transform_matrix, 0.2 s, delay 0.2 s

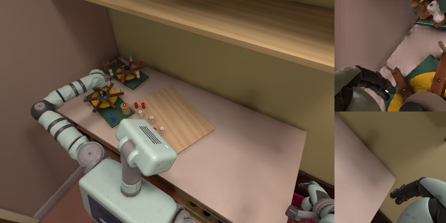R 323 -457 332, 0 0 -100, 100 0 0, 81, tips 13 -10 103, 18 89 104, 3 90 105. L 466 583 93, 0 1 -100, -17 -99 -1, 56, tips 8 -1 104, 20 -70 105, 6 -71 105. Base. Camera 25 -220 919, 51 35 -79, 53 -84 -3
right matrix: 0.000 1.000 -0.001 0.323 1.000 0.000 0.005 -0.457 0.005 -0.001 -1.000 0.332; gripper: 0.081; thumb: 0.013 -0.010 0.103; index: 0.018 0.089 0.104; middle: 0.003 0.090 0.105
left matrix: 0.986 -0.168 0.001 0.466 -0.168 -0.986 0.007 0.583 -0.001 -0.007 -1.000 0.093; gripper: 0.056; thumb: 0.008 -0.001 0.104; index: 0.020 -0.070 0.105; middle: 0.006 -0.071 0.105
base: 0.000 0.000 0.000

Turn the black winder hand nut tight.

right matrix: 0.000 1.000 -0.002 0.325 1.000 0.000 0.002 -0.457 0.002 -0.002 -1.000 0.332
left matrix: 0.987 -0.162 0.002 0.470 -0.162 -0.987 0.002 0.585 0.002 -0.002 -1.000 0.092; gripper: 0.041; thumb: 0.013 -0.002 0.105; index: 0.020 -0.064 0.105; middle: 0.005 -0.064 0.105
